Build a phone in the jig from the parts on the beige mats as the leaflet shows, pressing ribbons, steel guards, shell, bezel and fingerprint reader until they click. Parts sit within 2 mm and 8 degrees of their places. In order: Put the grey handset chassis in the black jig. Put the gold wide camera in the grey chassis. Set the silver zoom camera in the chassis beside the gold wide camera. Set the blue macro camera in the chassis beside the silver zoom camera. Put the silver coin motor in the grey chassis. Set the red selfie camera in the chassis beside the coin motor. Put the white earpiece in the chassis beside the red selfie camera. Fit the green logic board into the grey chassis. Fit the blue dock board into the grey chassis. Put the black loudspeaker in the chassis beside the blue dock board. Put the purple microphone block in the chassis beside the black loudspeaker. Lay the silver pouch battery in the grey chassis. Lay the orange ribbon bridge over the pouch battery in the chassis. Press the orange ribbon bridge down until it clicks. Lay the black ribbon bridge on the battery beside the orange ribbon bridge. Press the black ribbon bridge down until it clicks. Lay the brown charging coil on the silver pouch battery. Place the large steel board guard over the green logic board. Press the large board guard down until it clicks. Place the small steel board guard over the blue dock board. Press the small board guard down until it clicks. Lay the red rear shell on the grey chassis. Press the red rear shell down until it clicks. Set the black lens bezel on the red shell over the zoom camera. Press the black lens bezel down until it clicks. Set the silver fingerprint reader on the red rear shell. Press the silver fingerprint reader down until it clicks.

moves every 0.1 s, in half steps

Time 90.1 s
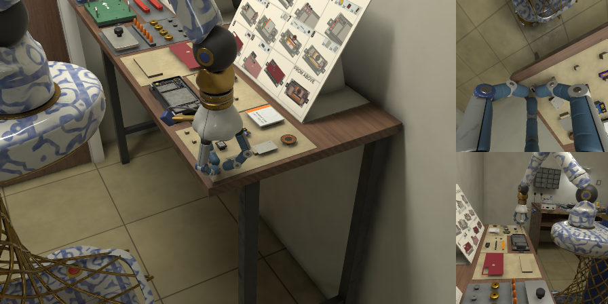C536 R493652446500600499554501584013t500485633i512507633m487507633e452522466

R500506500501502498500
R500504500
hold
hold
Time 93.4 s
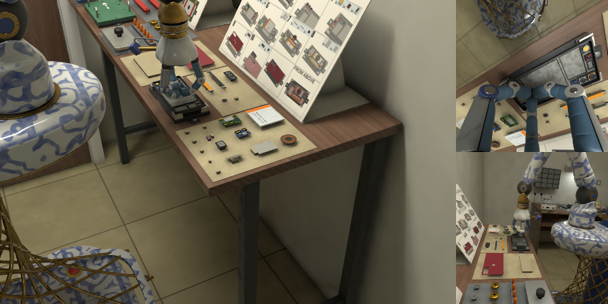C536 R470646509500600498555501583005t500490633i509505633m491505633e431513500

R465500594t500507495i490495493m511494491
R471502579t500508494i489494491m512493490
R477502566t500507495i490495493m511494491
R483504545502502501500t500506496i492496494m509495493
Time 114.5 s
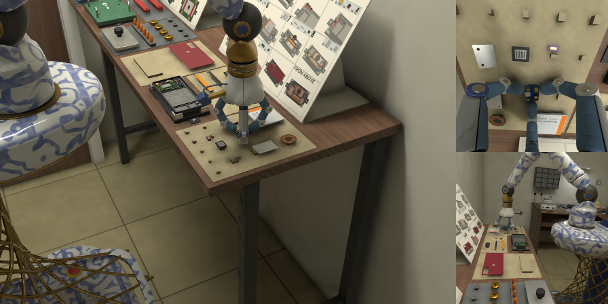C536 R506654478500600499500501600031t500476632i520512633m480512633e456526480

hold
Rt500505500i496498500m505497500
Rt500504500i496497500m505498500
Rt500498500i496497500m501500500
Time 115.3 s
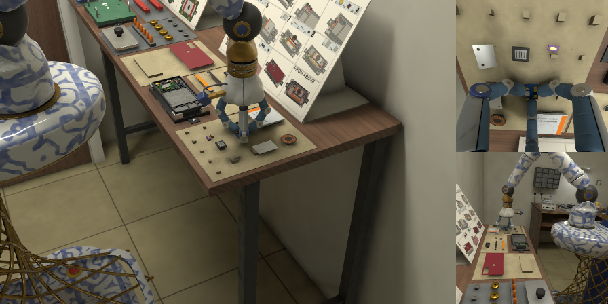C536 R506654478500600499500501600020t500481632i515509632m485509632e456526480

hold
hold
R500498500
R500494500
R500488500
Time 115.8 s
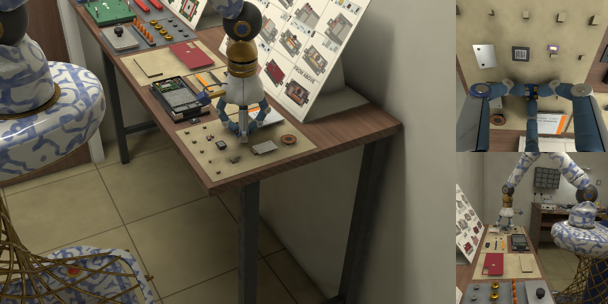C536 R506653478500600499500501600020t500480632i515509632m485509632e456526480

R497482501
R489476506500502500500
R479472515500504500500
R461474525500504500500
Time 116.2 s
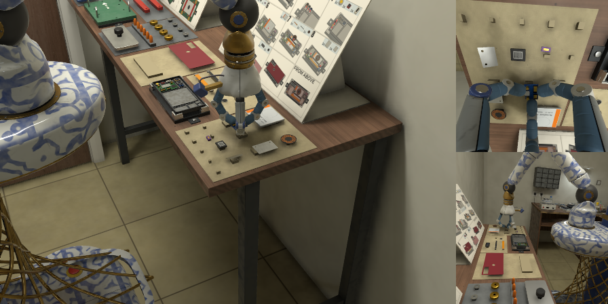C536 R503649479501600499501501600020t500480632i515509632m485509632e452523481

R447480534
R432488543500502500500
R424494551500504500500
R419498553501504503500
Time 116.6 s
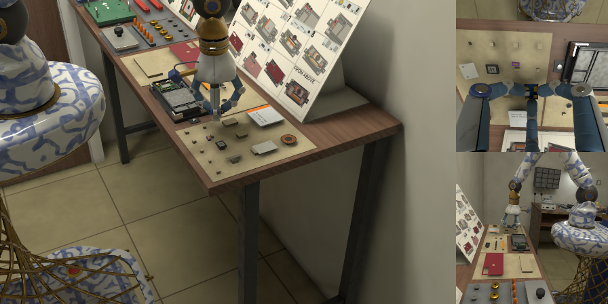C536 R490646488501600499504501600020t500480632i515509632m485509632e443516485

R423500550501504503500i500498500m501497499
R432502543t500502499
R444504535500502500500
R461504525500502500500m501498499
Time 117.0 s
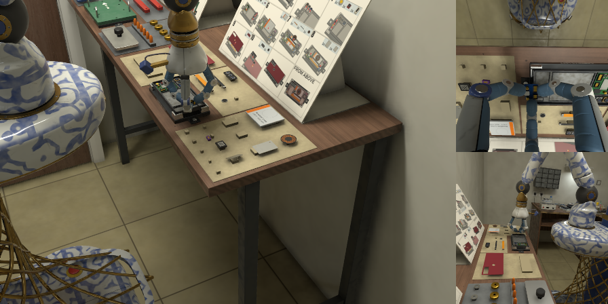C536 R475646497501600499506501600020t500480632i515509632m485508632e436512490

R476506516
R488504508501502503500
hold
hold
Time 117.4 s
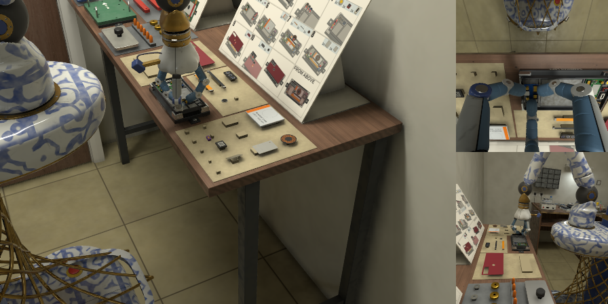C536 R472647499500600499507501600020t500480632i515509632m485508632e436512491

hold
hold
R500504500
R500508500
R500510500
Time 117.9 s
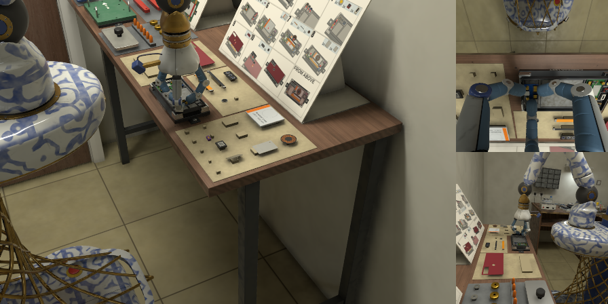C536 R472648499500600499507501600020t500480632i515509632m485508632e436513491

R500506500
R500502500
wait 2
Rt500501500i500499500m500499500
Rt500500499i499500500m501500500
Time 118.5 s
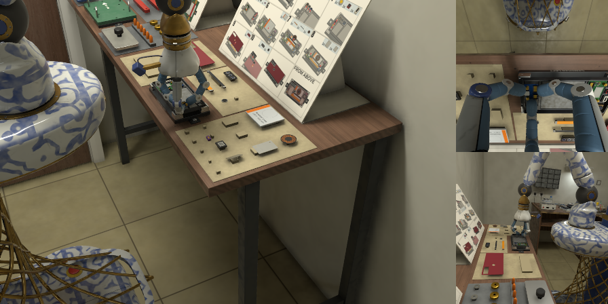C536 R472649499500600499507501600020t500480632i515509632m485508632e437513491

Rt500499500i501501500m499501500
Rt500498500i502501500m498501500
Rt500497500i503501500m497501500
Rt500497500i503501500m497502500
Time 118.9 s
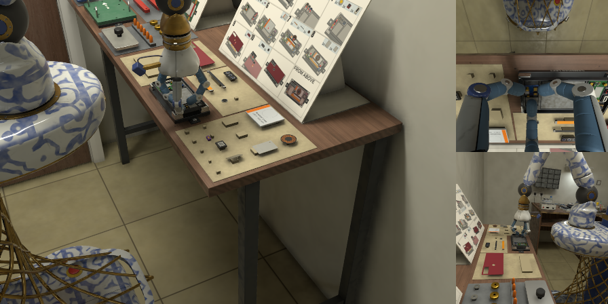C536 R472649499500600499507501600024t500478632i517510632m483509633e437513491

Rt500497500i504502500m496503500
Ri503502500
hold
hold
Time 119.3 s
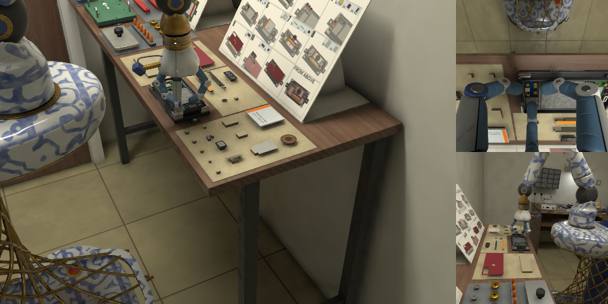C536 R472649499500600499507501600033t500475632i521512633m479512633e437513491

hold
Rm499500500
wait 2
R501492498
R505484493
R514482478
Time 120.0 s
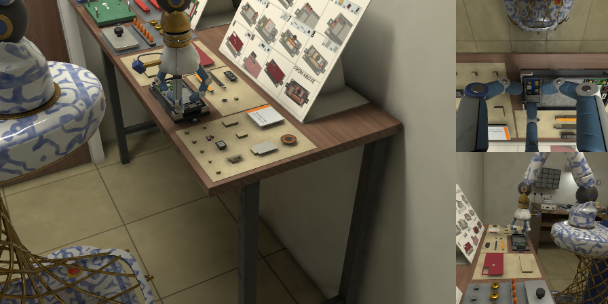C536 R472647499500600499507501600033t500475632i521512633m479512633e436512491

R523486462t500503500i498499500m502499500
R533490447t500502500i497499499m503499499e511502479
R542494435i499499500m502499500
R547498429t500501500i498499499m502499499
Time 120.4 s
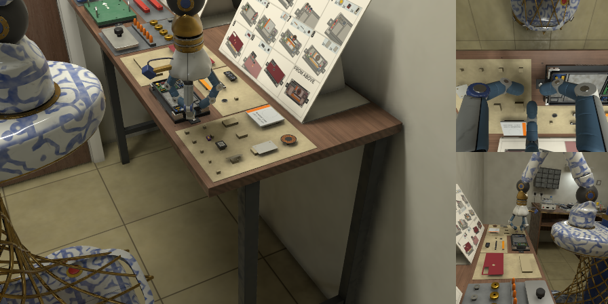C536 R480645486500600500507500600029t500477632i519511632m481511632e438512486

R550500423t500503499i496498498m504498498
R546502426t500501500i499500500m501499500
R545506430i501501501m499501501
R537510442t500499501
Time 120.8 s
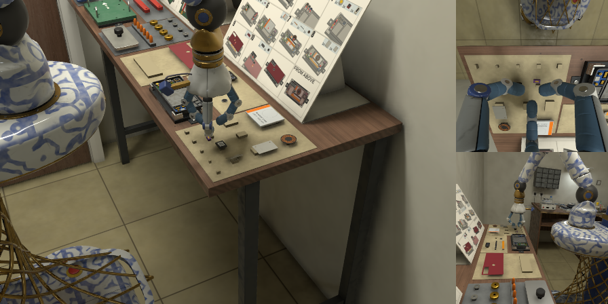C536 R490646471500600500507500600026t500479632i518511632m482510632e444515477

R529514456
R517516475
R507518488
R502512496
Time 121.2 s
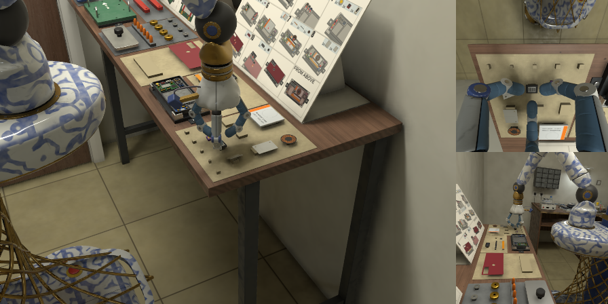C536 R493650466500600500507500600027t500478633i519511632m481511632e449519474

hold
hold
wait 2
R500504500
R500508500
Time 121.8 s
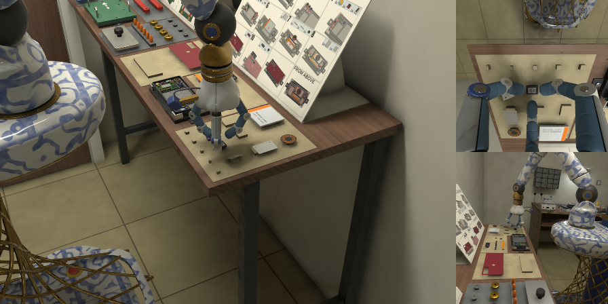C536 R493650466500600499507501600027t500478633i519511632m481511632e449519474

R500512500500498500500
R500512500
R500510500498498499500
R500508500498498499500
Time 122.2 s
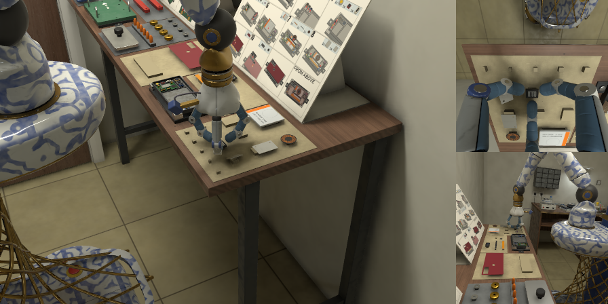C536 R493653466500600499506501600027t500478633i519511632m481511632e451521474

hold
hold
hold
Rt500505500i496497500m504497500
hold
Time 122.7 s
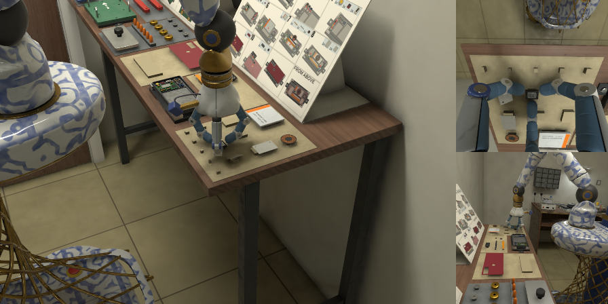C536 R493653466500600499505501600026t500479633i518511632m482511633e451521474

Rt500505500i496497500m504497500
Rt500504500i496498500m504498500
Rt500499500i499500500m501500500
Rt500502498i495498497m505498497
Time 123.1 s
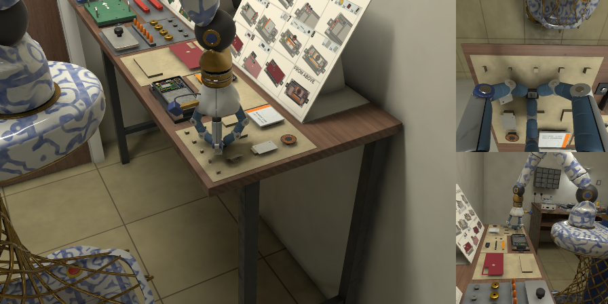C536 R493653466500600499505501600019t500483633i515509633m485509633e451521474

Rt500505495i491495493m509495493
Rt500508495i489494492m511494492
hold
hold
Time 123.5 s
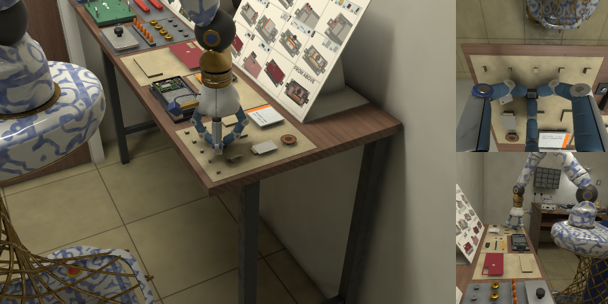C536 R493653466500600499505501600019t500483633i515508633m485509633e451521474

R500492500
R499482502
R495476513
R490474524
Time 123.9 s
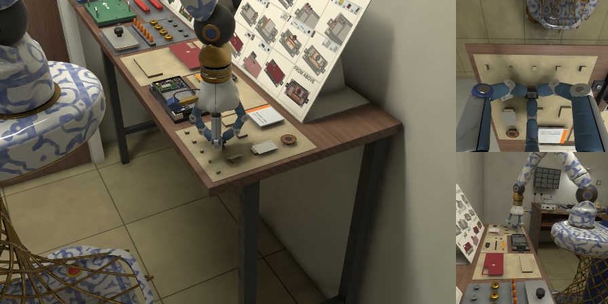C536 R492650467500600499505501600019t500483633i515508633m485509633e449519475

R481476540
R472480556
R468488571502502501500
R463494582
